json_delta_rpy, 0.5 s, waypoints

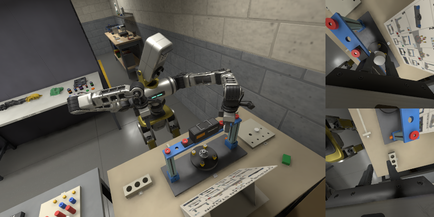R 311 -141 1146, 0 0 -100, 100 -7 0, 39. L 523 201 1102, 0 0 -100, 71 -70 0, 30. Base. Camera 907 -229 1685, -75 24 -61, 41 90 -16

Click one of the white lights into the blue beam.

{"right": {"position": {"x": 0.0, "y": 0.1, "z": 0.5}}, "left": {"position": {"x": -4.2, "y": -204.9, "z": -0.6}, "rotation": {"roll": -0.2, "pitch": 0.1, "yaw": -0.1}, "grip": 0.16}, "base": {"forward": -0.2, "left": -0.1, "turn_left": 0.0}}
